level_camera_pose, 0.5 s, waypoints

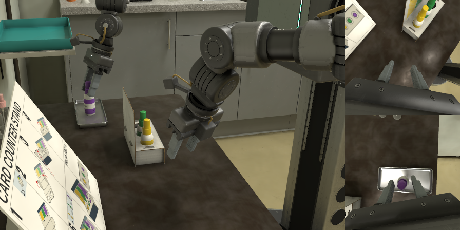R -252 479 1250, -33 93 -19, -49 0 87, 45. L 29 456 837, -26 91 31, 77 0 64, 45. Camera 1315, 1 41 91, 100 -2 0
R437620563467593481451500587045 L507614459474591531577500564045

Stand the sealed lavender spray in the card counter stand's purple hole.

R437620563467593481451500587016
